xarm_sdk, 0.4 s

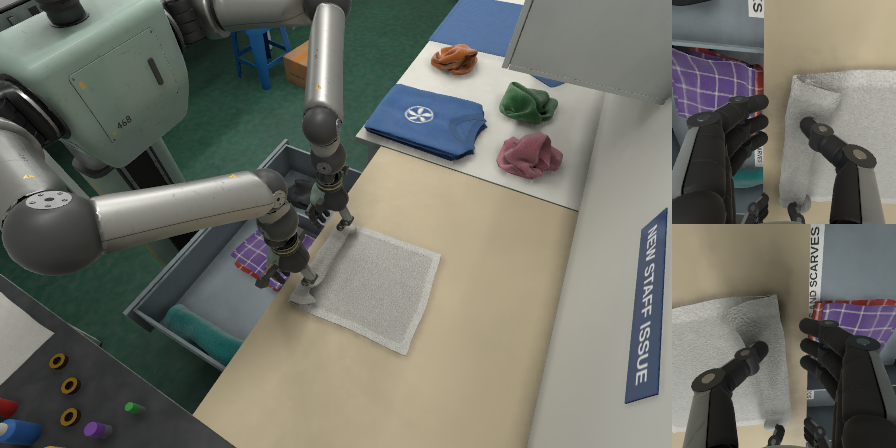R 523 -74 832, -1 3 -100, -100 0 1, 33, tips 0 -26 145, 23 24 147, 0 25 147, -23 24 147. L 520 105 832, -3 -1 -100, 100 0 -3, 33, tips 0 26 145, 23 -24 146, 0 -24 146, -23 -24 147. Base. Camera 832 -359 1592, -32 49 -81, 87 49 -4
right.set_servo_cartesian([523.2, -74.1, 831.5, 179.4, 1.5, -90.3])
right.set_gripper_position(223)
right.move_thumb(0.0, -25.9, 144.9)
right.move_index(23.0, 24.3, 146.6)
right.move_middle(0.0, 25.0, 147.0)
right.move_ring(-23.0, 24.5, 147.0)
left.set_servo_cartesian([519.6, 105.0, 831.9, -178.5, 0.8, 90.1])
left.set_gripper_position(221)
left.move_thumb(0.0, 26.3, 145.1)
left.move_index(23.0, -24.5, 146.3)
left.move_middle(0.0, -24.2, 146.4)
left.move_ring(-23.0, -24.5, 146.8)
base.move(0.0, 0.0, 0.0)

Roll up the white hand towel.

right.set_servo_cartesian([525.9, -74.5, 817.1, 179.5, 1.5, -90.3])
right.move_thumb(0.0, -26.5, 145.2)
right.move_index(23.0, 24.2, 146.6)
right.move_middle(0.0, 24.8, 147.1)
right.move_ring(-23.0, 24.1, 146.9)
left.set_servo_cartesian([522.9, 104.5, 818.0, -178.6, 0.8, 90.1])
left.move_thumb(0.0, 26.4, 145.1)
left.move_index(23.0, -24.7, 146.8)
left.move_middle(0.0, -24.5, 146.3)
left.move_ring(-23.0, -24.8, 146.8)
base.move(0.1, 0.0, 0.0)
